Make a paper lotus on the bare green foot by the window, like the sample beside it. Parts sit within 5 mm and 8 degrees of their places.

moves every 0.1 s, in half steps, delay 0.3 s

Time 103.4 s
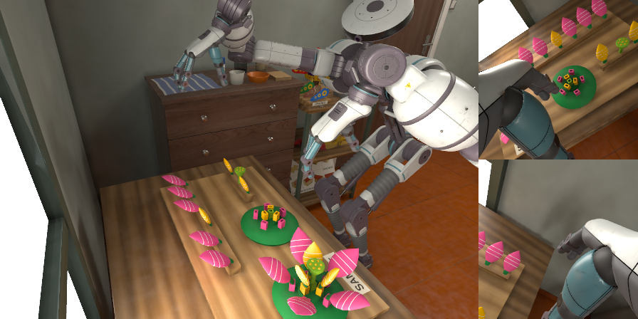C530 R470570494500600500408500460119t521486652i534630654m509630655e502564609 L560597422526595520589469533119t521514652i534370654m509370654e665595403

L490496500496500496500e490484498
L492496500e492484498
L492494500498500498500e490486500
L494496498496500498500e492488500
L494496498496500498500e492486500
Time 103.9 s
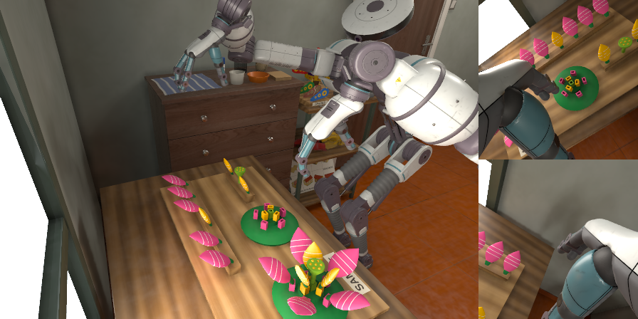C530 R470570494500600500408500460119t521486652i534630654m509630655e502564609 L557596422529594516588467534119t521514652i534370654m509370654e662591402

L496500500e494490500
L494498500498500498500e494488500
L496498498
L498498498
L498498500
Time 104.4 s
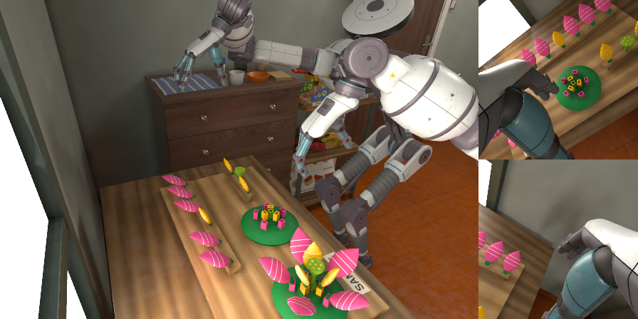C530 R470570494500600500408500460119t521486652i534630654m509630655e502564609 L555595422531594514587466535119t521514652i534370654m509370654e660588402

L498498500498500500500
hold
hold
hold
B501501500
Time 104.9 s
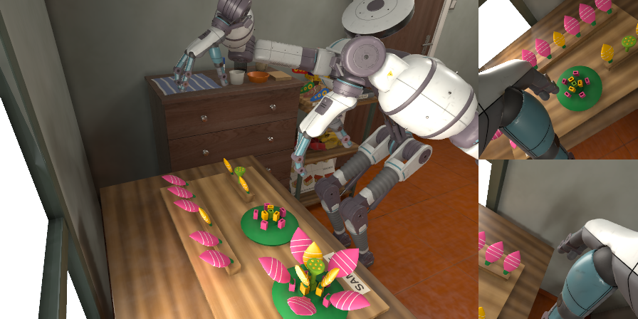C530 R470570494500600500408500460119t521486652i534630654m509630655e502564610 L554595421531594513587466535119t521514652i534370654m509370654e659587402

B504505501
B509511502
B514517503
B519523504
B523528505
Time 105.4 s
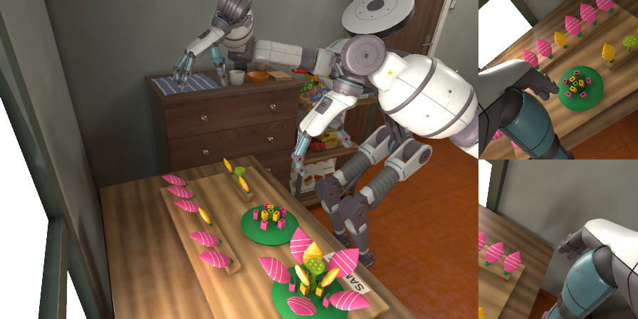C530 R470570493500600499409500460119t521486652i534630654m509630655e502564609 L554594420531594512587466536119t521514652i534370654m509370654e659586401

B526532506
B529534506
B530536506
B531538507
B531538507
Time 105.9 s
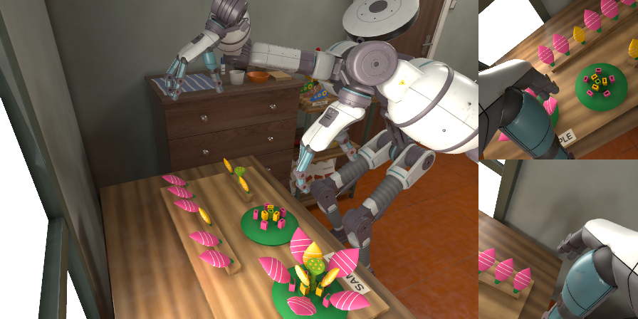C530 R467570472500600500409500458119t521486652i534630654m509630655e497564591 L552595401531594513587466537119t521514652i534370654m509370654e658586386

B530536507
B528534506
B526531505
B522527504
B518522504
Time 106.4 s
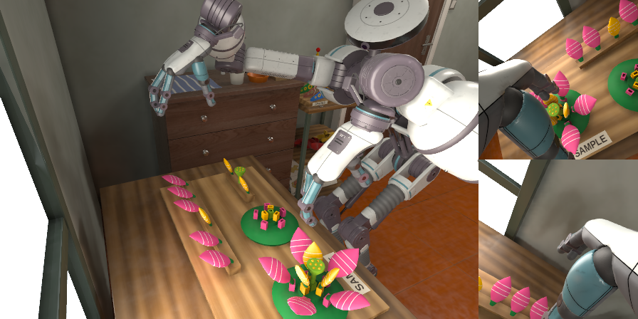C530 R463570443500600500410500456119t521486652i534630654m509630655e490563563 L550595374531594514586466539119t521514652i534370654m509370654e656586362

B513516504
B509510502
hold
hold
hold
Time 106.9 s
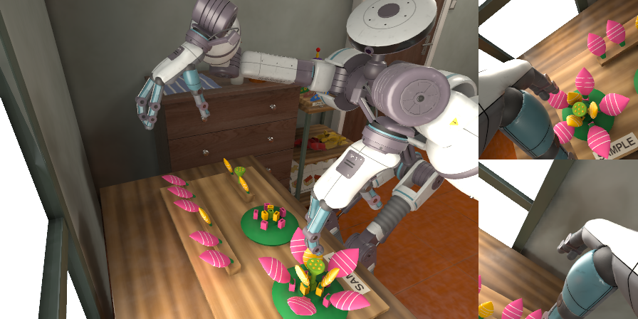C530 R461571425500600500411500455119t521486652i534630654m509630655e486563544 L549595357531594515585466540119t521514652i534370654m509370654e655586346

hold
L500502498
hold
hold
hold
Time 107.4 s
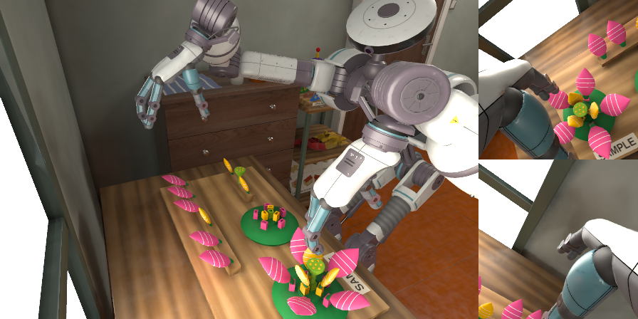C530 R461570426500600500411500455119t521486652i534630654m509630655e486563543 L549595358531594514585466540119t521514652i534370654m509370654e654586345

hold
R494510502504500498500t500503501i500496501m500497500 L496486498t500497501i500504501m500503500
R486526502510498494500t500506501i500493501m500493500 L486472496t500494501i500507501m500507500
R474558505522496487500t500509501i500491501m500490500 L466452493t500491501i500509501m500510500
R464586507532494481500t500511501i500490500m500489500 L446438489t500489501i500510500m500511500e434460502
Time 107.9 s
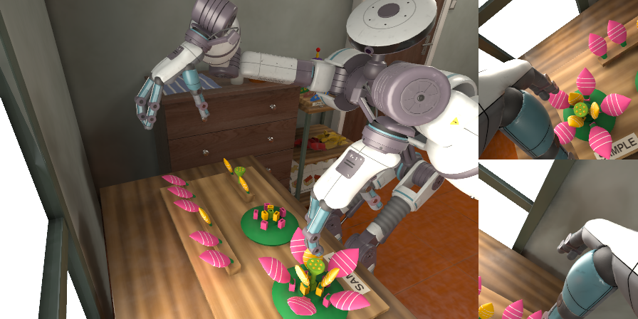C530 R461570425500600500411500455119t521486652i534630654m509630655e486564542 L549595357531594514585466540119t521514652i534370654m509370654e654587344

R458612507539492475500t500511500i500490500m500489500 L438438485t500489500i500510500m500511500e436446503
R458622509543492475500t500511500i500490500m500489500e511522438 L442448485t500489500i500510500m500511500e448444503
R460628511545492477500t500510500i500490500m500489500e512526432 L456470489t500490500i500510500m500511500e460464507
R462624511544492479500t500510500i500489500m500489500e516530428 L472486493t500490500i500511500m500511500
R468626513540492481500t500511500i500489500m500489500e516530430 L486500496t500489500i500511500m500511500
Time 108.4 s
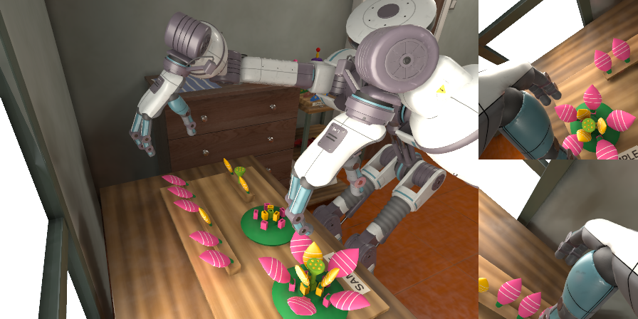C530 R453590428515596525415526453093t522501654i534614655m509615654e486567535 L538582355531594515585466540093t522499654i534386655m509385654e642579345

R470620513534494485500t500510500i500489500m500489500e517520440 Lt500490500i500511500m500511500
R476600515524496489500t500509500i500489500m500489500e513520462 Lt500491500i500511500m500511500
R484580516514498496500t500509500i500489500m500489500e506528484 Lt500491500i500511500m500511500
R494556514506498498500t500509500i500495500m500495500 Lt500491500i500505500m500505500
R498536510t500499500m500499500 Lt500502500m500501500
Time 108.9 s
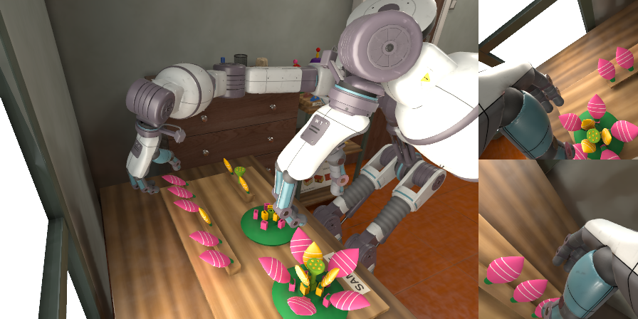C530 R445621432529576558425556463061t522517653i534598655m509598655e491574517 L532579353531594515585466540061t522483653i534402655m509403655e635575346

R500518506t500506499i499494499m500495499 Lt500494499i499505499m500504499
Rt500500499i500498500m500498500 Lt500500499i500502500m500502500
Rt500501500i500499500m501500500 Lt500495500
Rt500509499i500497499m500496499 Lt500491499i500504499m500504499
R502502500t500501500i500498500m500498500 Lt500500501i500500499m501500500
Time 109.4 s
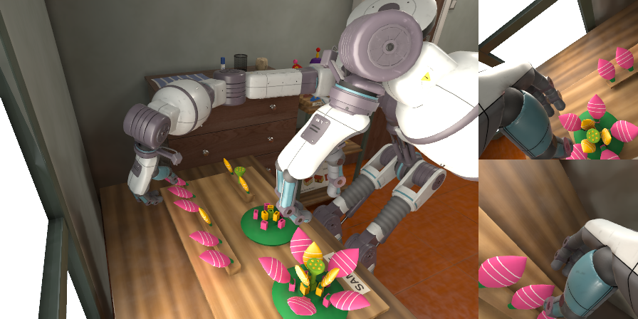C530 R444632436530573561427559465043t521525653i533588654m509588654e491580516 L532579353531594514585466540044t522475653i533412654m509411654e636575346

R512510506506500488500t500503500i500496500m500496500 Lt500500501i500499500m500499500
R524520513511500476500t500502501i500497501m500496501 Lt500503501
R534528515515500470500i500496500e511510472
R534528515515500470500t500504500i500495500m500495500e511502472
R528522513511500476500t500505500i500494500m500495500e507500474
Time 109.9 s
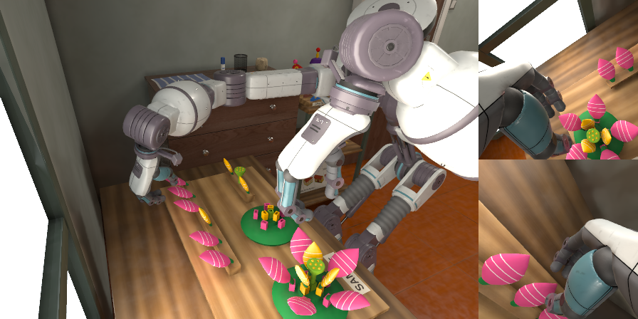C530 R446633436534570563430563467036t521529653i533584655m509585654e491581515 L532579353531594514585466540040t521472654i534412654m509412654e636575346

R520516510508500482500t500505500i500495500m500495500e508502484
R512508508506500490500t500504500i500495500m500495500e504496488
R506504504t500505500i500494500m500495500e502494496
Rt500505500i500495500m500495500e500494500
Rt500505500i500494500m500495500
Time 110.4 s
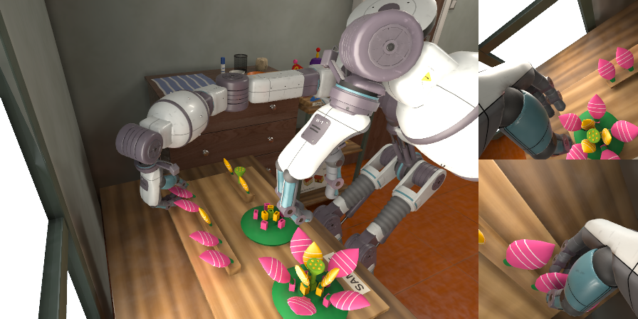C530 R454639440547555569446580474021t522536653i533577655m509577655e493582510 L532579353531594514585466540041t521472654i534412655m509412654e636575346

Rt499505500i500494500m500495500
Rt499505500i500494500m500494500
Rt500502499i500499499m500499499
hold
R500500500
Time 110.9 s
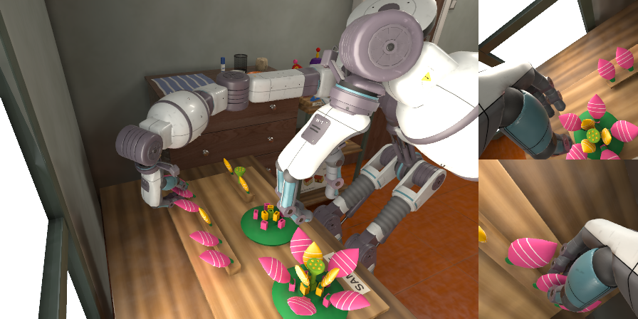C530 R454639440547554570446580474009t521541654i534569655m509571655e494581509 L532579353531594514585466540041t521472654i534412655m509412654e636575346

R498496500
R498490498
R498484498
R500478500
R500474500
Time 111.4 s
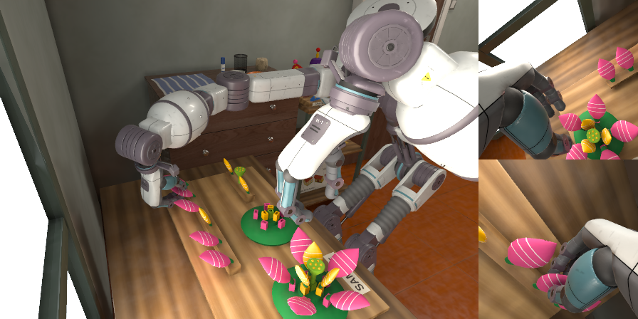C530 R454638440547554570446580474009t522541653i534570654m509571654e494581509 L532579353531594514585466540041t521472654i534412655m509412654e636575346

R500474500
R500480500e502478500
R500488500
hold
hold
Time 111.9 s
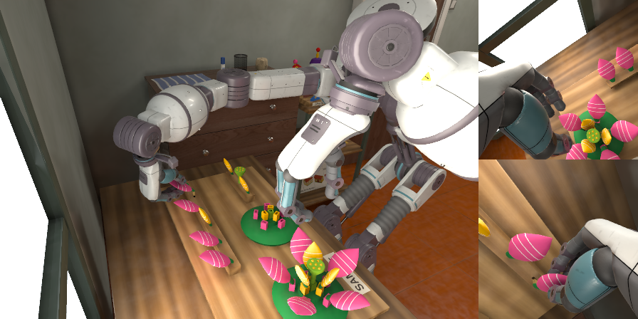C530 R454633440547554570446580474009t522541653i534570654m509571654e494579509 L532579353531594514585466540041t521472654i534412655m509412654e636575346

hold
R506488498
R518472494500494500500e500474502
R550458481500474500500e502448508
R581454470500452500500e506426508
R603462464500434500500e508430506
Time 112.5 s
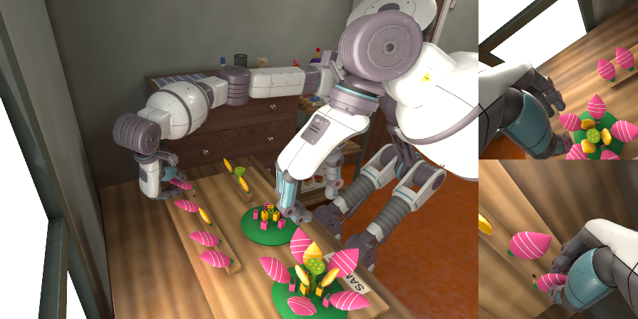C530 R454630440547554570446580474009t522541653i534570654m509571654e494576509 L532579353531594514585466540041t521472654i534412655m509412654e636575346

R609470463500424498500e508448504 Le500498500
R613480463500420498500e506468502
R611486465500420498500e508470498
R611486463500420498500
R613490467500420498500
